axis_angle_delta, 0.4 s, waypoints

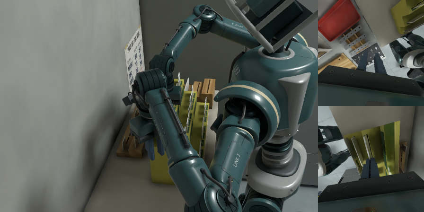R 341 122 256, 1 -5 -100, 94 34 -1, 2. L 222 382 350, 0 0 -100, -43 -90 0, 20. Base. Camera -130 909 922, 44 -70 -56, -86 -50 -6

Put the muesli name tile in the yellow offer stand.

right position: 0.1 0.1 -0.2; rotation: 0.33 0.04 -0.94 0.3; gripper: 0.0
left position: 0.0 0.0 0.0
base: 0.0 0.0 0.0
